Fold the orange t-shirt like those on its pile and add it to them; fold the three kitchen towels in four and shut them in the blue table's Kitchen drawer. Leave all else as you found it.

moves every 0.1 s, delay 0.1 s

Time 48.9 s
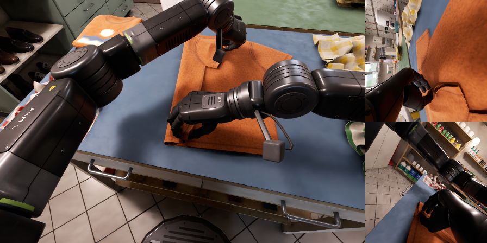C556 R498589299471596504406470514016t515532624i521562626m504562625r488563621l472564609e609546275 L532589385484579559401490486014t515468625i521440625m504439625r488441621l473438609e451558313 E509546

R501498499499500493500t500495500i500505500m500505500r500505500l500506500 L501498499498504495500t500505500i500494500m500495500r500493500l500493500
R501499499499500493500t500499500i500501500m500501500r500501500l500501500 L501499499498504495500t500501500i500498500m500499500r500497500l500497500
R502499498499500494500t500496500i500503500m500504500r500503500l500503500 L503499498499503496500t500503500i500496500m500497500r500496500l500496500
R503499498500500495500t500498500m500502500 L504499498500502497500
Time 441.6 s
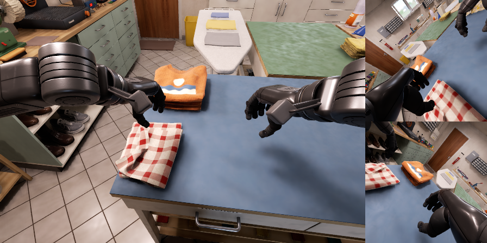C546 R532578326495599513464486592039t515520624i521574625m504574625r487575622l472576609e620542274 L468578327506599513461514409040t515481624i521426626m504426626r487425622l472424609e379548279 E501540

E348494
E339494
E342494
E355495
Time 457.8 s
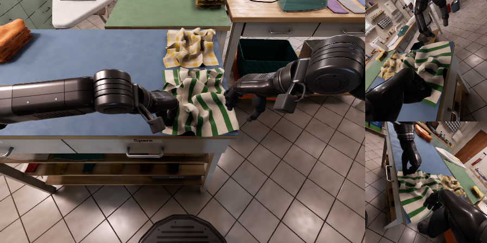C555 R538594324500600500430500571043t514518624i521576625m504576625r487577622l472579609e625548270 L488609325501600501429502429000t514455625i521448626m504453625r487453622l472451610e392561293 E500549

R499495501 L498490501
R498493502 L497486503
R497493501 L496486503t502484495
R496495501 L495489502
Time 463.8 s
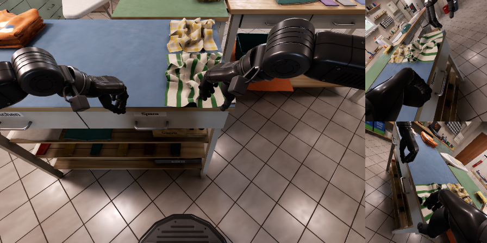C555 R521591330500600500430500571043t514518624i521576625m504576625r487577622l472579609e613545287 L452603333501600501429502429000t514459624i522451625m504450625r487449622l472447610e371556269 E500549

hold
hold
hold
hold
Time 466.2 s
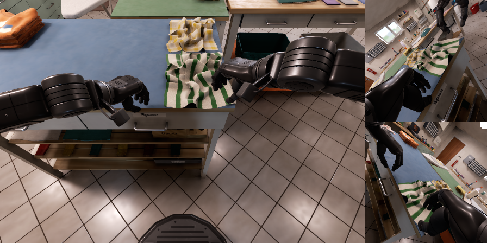C555 R529590338490598519447479582035t515522624i521573625m504573625r487573622l473575609e620550278 L469602337511596526450528418015t514469624i522437626m504439625r487439622l472438610e378565277 E500549

R511498509507508504500t500504500i500498500 L522498504509490495500t500504500i500497499m500496500r500495500l500495500e519517518
R511498508507508504500t499500500m500498500r500498500l500498500 L522497504509490495500t500501500i500499500m500498500r500498500l500498500
R511498508507508505500t500504500i500498500m500499500l500499500 L523497504509490495500t501503500i499497500m500496500r500496500l500496500
R510498508507508505500t500499500m500498500l500498500 L523498504509491495500t501502500r500498500
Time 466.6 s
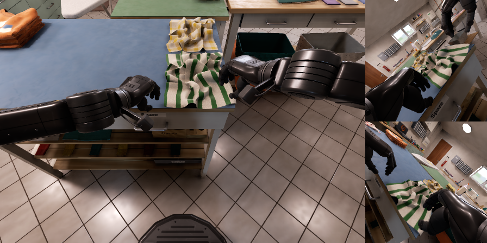C555 R533589342488595529458468585031t515524624i521570625m504571625r487571622l473573609e622553275 L478601340514591538464541416022t514472624i521435626m504435625r487435622l472433610e386572284 E500549

R510498508507508504500t500499500l500499500 L522498504509491495500t500504500i500496500m500496500r500496500l500496500
R509498508507507503500t500499500 L520499504509491496500i500497500
R506498505505505502500 L513499502506494497500t500502500
hold
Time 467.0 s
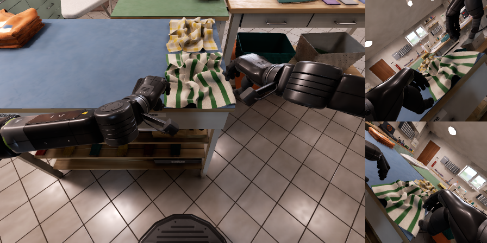C555 R536588346486591539468458585030t515524624i521569625m504570625r487570622l473572609e623556273 L486600342514585550477552418029t515475624i521431626m504431625r487431622l472429610e395580289 E500549

hold
R499499499 L499499499
hold
L500502499
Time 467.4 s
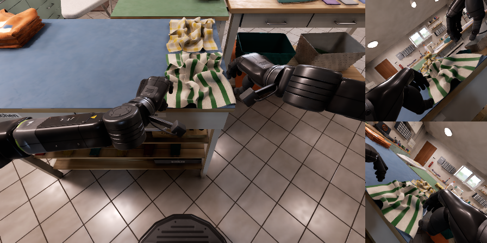C555 R537588346486590540469457585030t515524624i521569625m504570625r487570622l473572609e623556273 L487600342514585551478553418030t515476624i521431626m504431625r487430622l472429610e395580289 E500549

L500508500
L500514500e500504498
L499516500
L499516500
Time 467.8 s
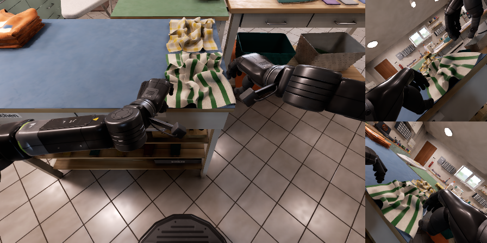C555 R537588346486591540469457585030t515524624i521569625m504570625r487570622l473572609e623556273 L487604343514585551478553418030t515476624i521431626m504431625r487430622l472429610e395581289 E500549

L500515499
L500513499
L500510499
L499508499
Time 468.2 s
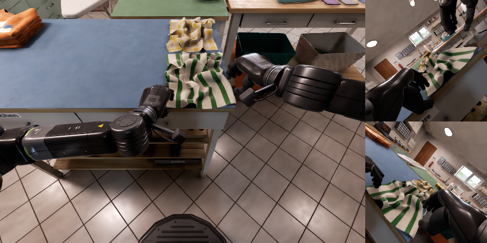C555 R537588346486591540469457585030t515524624i521569625m504570625r487570622l473572609e623556273 L487610343514585551478553418030t515476624i521431626m504431625r487430622l472429610e395585287 E500549

L500505499
L499503499
hold
hold
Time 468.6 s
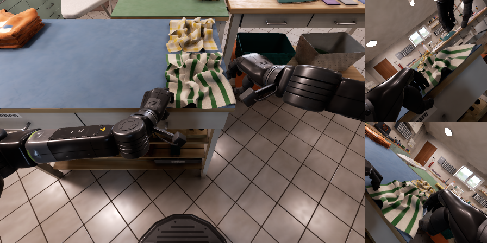C555 R537588346486590540469457585030t515524624i521569625m504570625r487570622l473572609e623556273 L487612343514585551478553418030t515476624i521431626m504430625r487430622l472429610e395586287 E500549

hold
Lt500497500i500503500r500505500l500504500
Lt501493499i500505499m500502500r500506500l500506500
L500500499t500499500i500502500m500501500r500503500l500503500
Lt500496499i500504499m500502499r500503500l501504500
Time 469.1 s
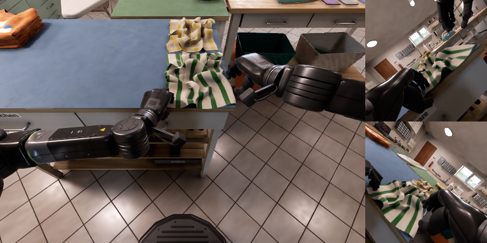C555 R537588346486591540469457585030t515524624i521569625m504570625r487570622l473572609e623556273 L487612343514585552478553418026t515472624i521432626m504431625r487435622l472433610e395586287 E500549

L500500498t499500501i500503500m500502500r500499500l501499500
L499500497t500499500m500501500r500502500l500502500
L499499496t500496499i500505499m500502500r500502500
L499499496t500499500i500504499m500505500r501500500l500500499
L500499496t500499501i500505500r501500500l500500499
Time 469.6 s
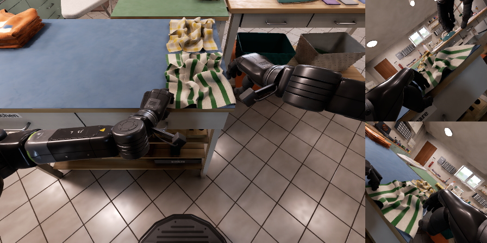C555 R537588346486591540469457585030t515524624i521569625m504570625r487570622l473572609e623556273 L487612342514585551478553418021t515469624i521434626m504432625r487437622l472435610e395586287 E500549

L500499496t500502501i500501500m501500500r500501500l500501500
L500499496t500496499i500503499m500502499r500504500l500504500
L499499496t500498500i500504500m500503500r500502500l500501500
L499498496t500497500i500505500m500505500r500502500l500502500
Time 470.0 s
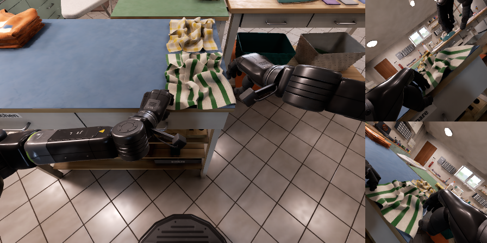C555 R537588346486591540469457585030t515524624i521569625m504570625r487570622l473572609e623556273 L487611341514585551478553418018t515468624i521436625m504434625r488439622l472437609e395586286 E500549

L499498496m500505500
L499498496t500497500i500505499m500506499r500502500l500502500
L499498496t500496499i500504499m500501499r500505500l500505500
Lt500499500m500502500r500502500l500502500
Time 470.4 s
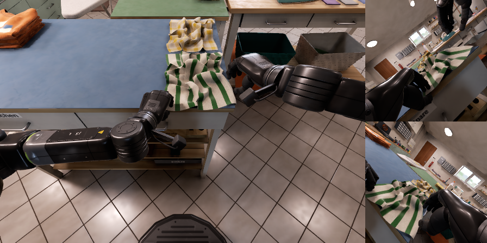C555 R537588346486591540469457585030t515524624i521569625m504570625r487570622l473572609e623556273 L487611340514585551478553418011t515466624i521440626m504439625r488440622l472438609e395586286 E500549

L500499497t500499500r500504500l500504500
L500498497t500495499i500503499m500502500
Lt501490497i500506498m500503499r500503500
L499498498t501489496i500506498m500504498l500502500
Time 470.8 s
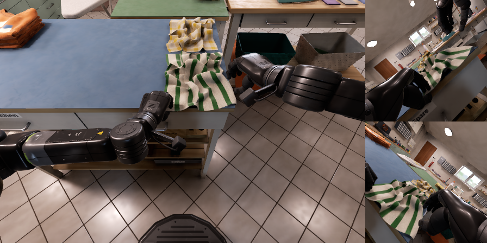C555 R537588346486591540469457585030t515524624i521569625m504570625r487570622l473572609e623556273 L487610339514585551478553418005t515462624i521443625m504440625r488445622l472443609e395586286 E500549

hold
hold
hold
L500499499
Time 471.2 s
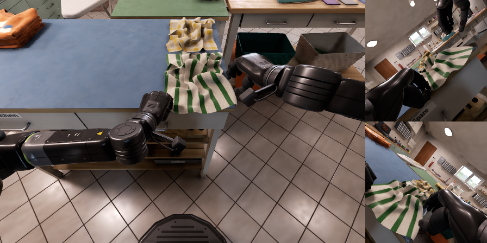C555 R537588346486591540469457585030t515524624i521569625m504570625r487570622l473572609e623556273 L487610339514585551478553418000t516457622i521444624m504443624r488446622l472444609e395586286 E500549

hold
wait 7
R499501497501500501500 L498495499e499494502
R498502496502501501500 L497492499
R497504495502502501500 L495490500
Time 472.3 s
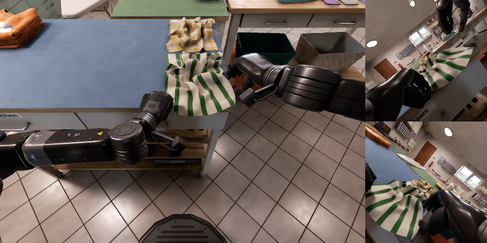C555 R537589346486590541470457585030t515524624i521569625m504570625r487570622l473572609e624557273 L487609339514585551478553418000t516457622i521444624m504443624r488446622l472444609e395584287 E500549

R496504495502502501500 L495491500
R496504495502502501500 L493491501
R497503496503501501500 L493493501
R496503496502501500500 L492496501
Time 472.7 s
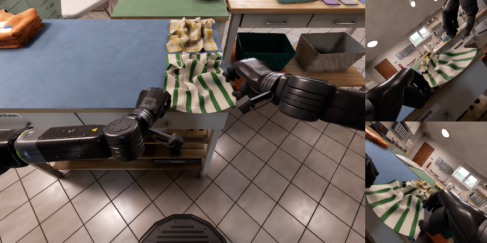C555 R535591345485589544473454584030t515524624i521569625m504570625r487570622l473572609e623559273 L485607339514585551478553418000t515456621i521444624m504443624r488446622l472444609e393582286 E500549

R496503496502501500500 L491498500
R495502496 L489498500
R495503496501501500500 L487499500i499504499
R494502497501501500500 L486499500
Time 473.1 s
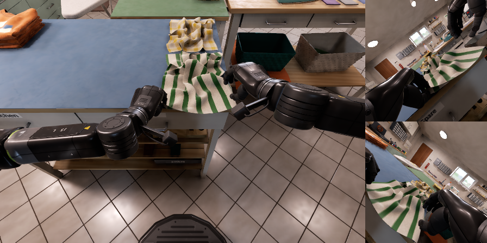C555 R534592344486588546474452584030t515524624i521569625m504570625r487570622l473572609e622561274 L481606340514585551478553418000t514456621i521444624m504443624r488446622l472444609e389581284 E500549

R494502497502501500500 L485499500r500501500
R493502497502501501500e495502506 L483498500
R493502497 L482498501
R492502498501501500500 L480498501e484489487
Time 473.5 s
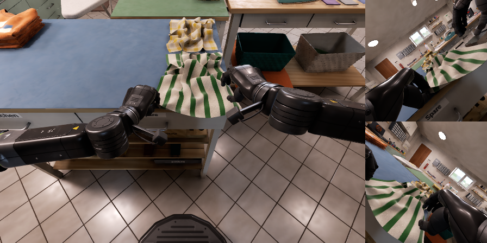C555 R532593343486587548475450583030t515524624i521569625m504570625r487570622l473572609e621562276 L475606340514585551478553418000t514456621i521445625m504443624r488447622l472444609e384579279 E500549

R492501498501501500500 L479498500
R491502498501501500500 L477499500t502496499
R491501498502501501500 L476499499i500504498m500501500
R490501499 L475499500
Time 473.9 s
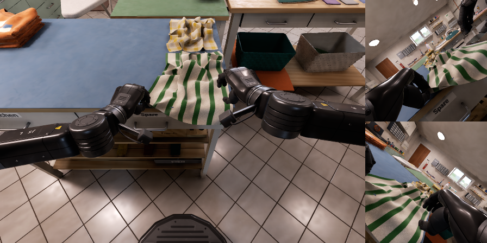C555 R529594343486586549476449583030t515524624i521569625m504570625r487570622l473572609e618564279 L467605341514585551478553418000t514456621i521445625m504443624r488447622l472444609e377575272 E500549

R490501499501501500500 L474499500
R490501499501501500500 L473499500
R491501499501501500500 L474499500
R494500499501501500500 L482499500
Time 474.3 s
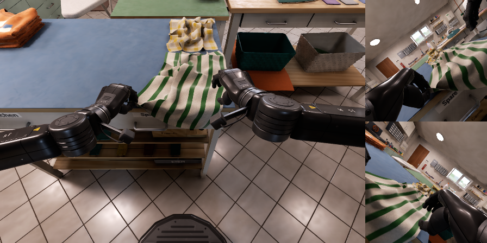C555 R525595343486585551478448582030t515524624i521569625m504570625r487570622l473572609e615566283 L457605341514585551478553418000t514456621i521444624m504443624r488447622l472444609e371570263 E500549

hold
L499499499
hold
hold
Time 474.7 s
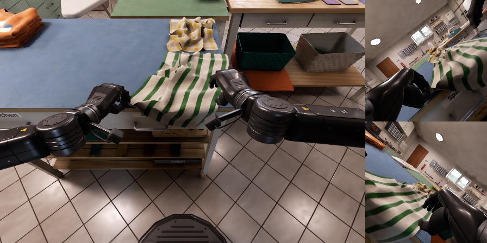C555 R524595343487585551478447582030t515524624i521569625m504570625r487570622l473572609e614566283 L453605341514585551478553418000t514456621i521444624m504443624r488447622l472444609e370569262 E500549

hold
hold
hold
hold
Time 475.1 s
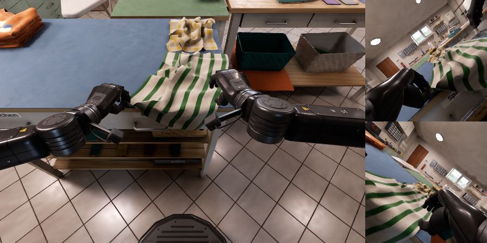C555 R524595343487585551478447582030t515524624i521569625m504570625r487570622l473572609e614566283 L453605341514585551478553418000t514456621i521444624m504443624r488447622l472444609e370570262 E500549

hold
hold
hold
hold
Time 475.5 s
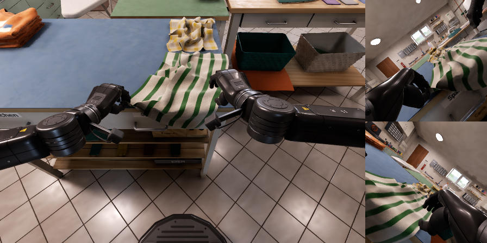C555 R524595343487585551478447582030t515524624i521569625m504570625r487570622l473572609e614566283 L453605341514585551478553418000t514456621i521444624m504443624r488447622l472444609e370570262 E500549

hold
R501499500495500499500
R501499502491500498500
R501499503488500497500
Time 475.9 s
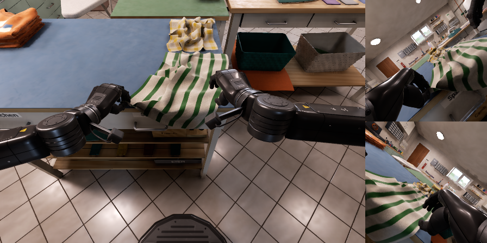C555 R524595343488588546478452585030t515524624i521569625m504570625r487570622l473572609e614564284 L453605341514585551478553418000t514456621i521444624m504443624r488447622l472444609e370570262 E500549

R502500502487500496500
R502501502487500496500e496484507
R502500502487500497500 L501498499
R501501502487500497500
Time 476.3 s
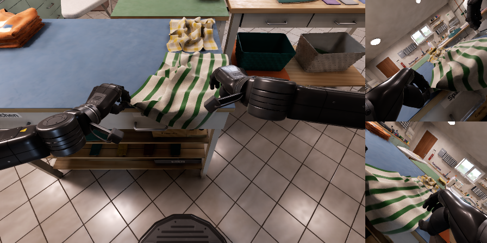C555 R525596344492595530476469592030t515524624i521569625m504570625r487570622l473572609e612559287 L454606341514585551478553418000t514456621i521444624m504443624r488447622l472444609e370570262 E500549

R501502501487500497500
R501503502487500496500 L500498500
R501503502488500496500
R501503502488500497500
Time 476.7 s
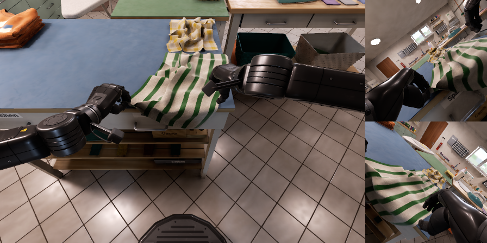C555 R525598344497599513475486596030t515524624i521569625m504570625r487570622l473572609e609556290 L454605341514585551478553418000t514456621i521444624m504443624r488447622l472444609e370570262 E500549

R501503501488500497500
R501504501487500497500
R500505501488500497500 L500498499
R500506501492500498500
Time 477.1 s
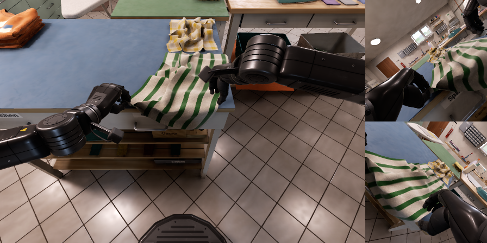C555 R525600344501600496474504597030t515524624i521569625m504570625r487570622l473572609e606554293 L454605341514585551478553418000t514456621i521444624m504443624r488447622l472444609e370570262 E500549

R500508500
R501511499 L501498499
R501512498e500503500
R501512499 L501497499
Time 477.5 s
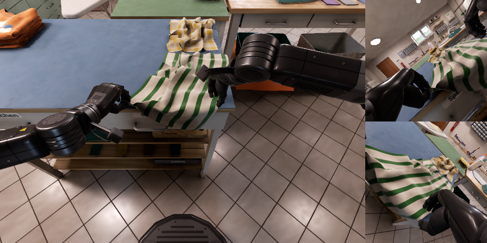C555 R525604344502600493474507596030t515524624i521569625m504570625r487570622l473572609e605556294 L454605341514585551478553418000t514456621i521444624m504443624r488447622l472444609e370569262 E500549

R501511499
R500509499 L500498500
R500506499
R500503501 L500499501
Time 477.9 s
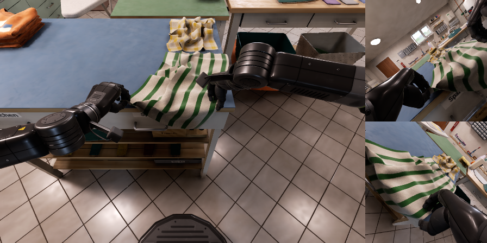C555 R525608344502600493474507596030t515524624i521569625m504570625r487570622l473572609e605557293 L453604341514585551478553418000t514456621i521444624m504443624r488447622l472444609e370569262 E500549

R501501503
R500500506 L500498501
R500500509 L501498502
R500500512i500502500 L500499502
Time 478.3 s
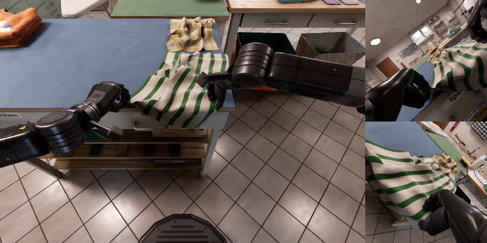C555 R525608346502600494474507596029t515524624i521568625m504569625r487570622l473572609e604557294 L453604342514585551478553418000t514456621i521444624m504443624r488447622l472444609e370569262 E500549

R500500514 L500499502
R500500517 L499499502
R499499519 L500499503e500496502
R500499521i500503501 L500499503
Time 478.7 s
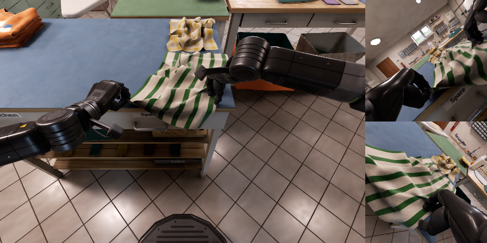C555 R525608353502600493474507596029t515524624i521568625m504569625r487570622l473572609e601557296 L453605343514585551478553418000t514456621i521444624m504443624r488447622l472444609e370569263 E500549

R500499521 L500499503
R499500522 L499499502
R499500522 L499498502
R499500522 L499498503
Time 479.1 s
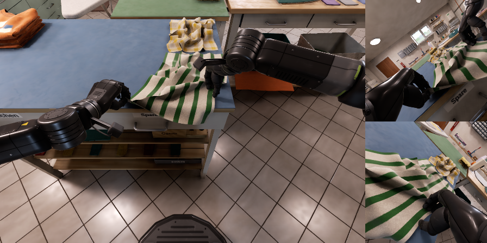C555 R524608362502600493474507596030t515524624i521569625m504569625r487570622l473572609e597558299 L453605345514585551478553418000t514456621i521444624m504443624r488447622l472444609e370568263 E500549

R500500522 L499499503
R500500521e488497507 L500499502
R500500520 L500499502
R500500518i500503501 L500499502i499505499
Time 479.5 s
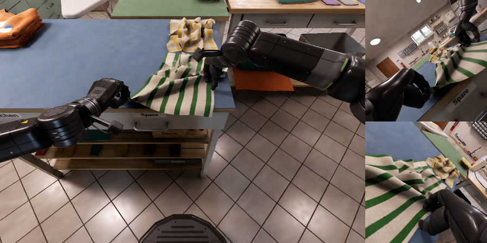C555 R524609370502600493474507596029t515524624i521569625m504569625r487570622l473572609e593557301 L452605346514585551478553418000t514456621i521444624m504443624r488447622l472444609e371568263 E500549

R500500517 L500499502
R500500514 Lt502496499
R501500511 L500499501i500505498l501501500
R501500507 Lt502495498m500502500r500501500
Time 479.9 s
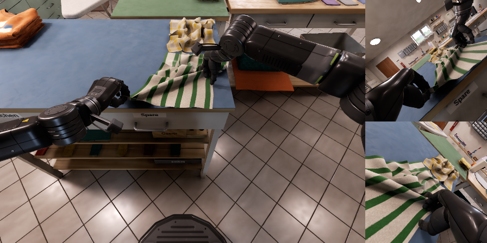C555 R524608376502600493474507596029t515524624i521568626m504569625r487570622l473572609e589558303 L452605347514585551478553418000t514456622i521445625m504443624r488447622l472445609e371568264 E500549

R501500505i500504500 Li500506498
R501497502502500500500 Ll500501500
R501494499504500501500
R501488498506500501500
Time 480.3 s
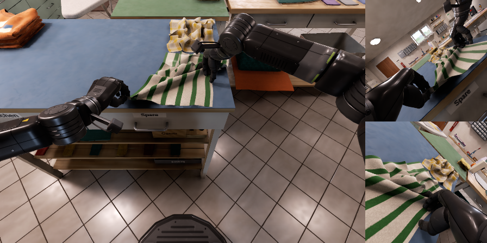C555 R524608378501600495474505596031t515524624i521572626m504570625r487570622l473572609e589558303 L452605347514585551478553418000t514456622i521445625m504444624r488448622l473446609e371568263 E500549

R501482497506500502500i500498500 Lt502494498
R500477496506500502500
R501475496506500502500
R501474496506500501500i500499500
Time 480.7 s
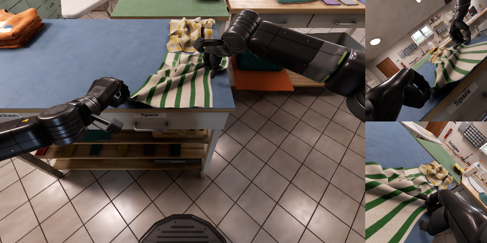C555 R524600377499600504474496597030t515524624i521570626m504570625r487570622l473572609e592556302 L452605347514585551478553418000t514456622i521445625m504444624r488448622l473446609e371568263 E500549

R501476495505500501500e507489497
R501483496503500501500
hold
hold
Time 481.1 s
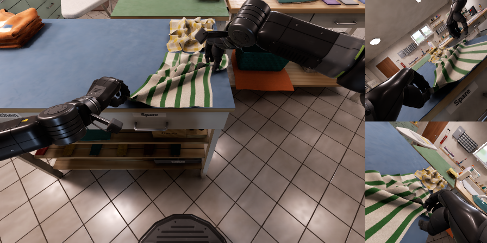C555 R524594376498600508474491596030t515524624i521570626m504570625r487570622l473572609e595552300 L452605347514585551478553418000t514456622i521445625m504444624r488448622l473446609e371568263 E500549

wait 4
R501499499 L501498499
hold
hold
R499499486503500501500 L502499497
R497500472507500502500 L503500495
R496501464509500502500 L504500494
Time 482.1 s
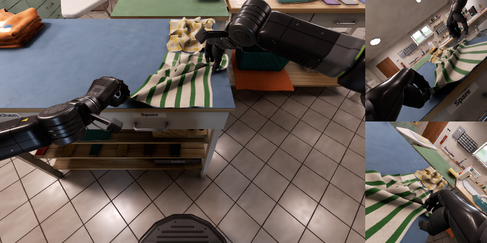C555 R523594373497599511474489596030t515524624i521570626m504570625r487570622l473572609e598553298 L452605346514585551478553418000t514456622i521445625m504444624r488448622l473446609e371568263 E500549

R496502465508500502500 L504499494
R496503467508500502500 L503499495
R496503469508500502500t500499500e513507490 L503499495
R496504471508500502500e511507491 L502499495
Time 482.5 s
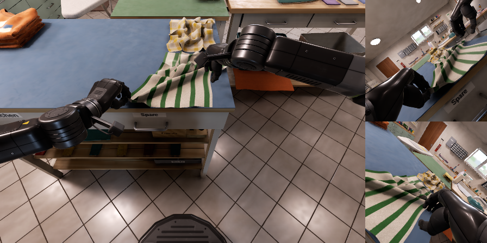C555 R522595361495597523475477594030t515524624i521570626m504570625r487570622l473572609e604557294 L453605345514585551478553418000t514456622i521445625m504444624r488448622l473446609e371569264 E500549

R496504472508500503500e509508492 L502499495
R497505474508500503500 L502500495
R497505476508500502500l500501500 L502500496
R498506479508500502500 L502499496
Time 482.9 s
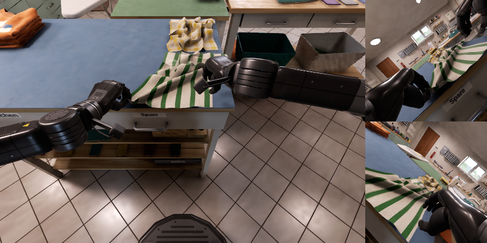C555 R520596351491594534476465591031t515523624i521570626m504570625r487570622l473572609e607561291 L454605343514585551478553418000t514456622i521445625m504444624r488448622l473446609e371569263 E500549

R497506481508500502500 L502499497
R499507484508500502500 L502499497
R499506487508500502500i500501500m500501500r500501500
R500507491508500502500 L501499498
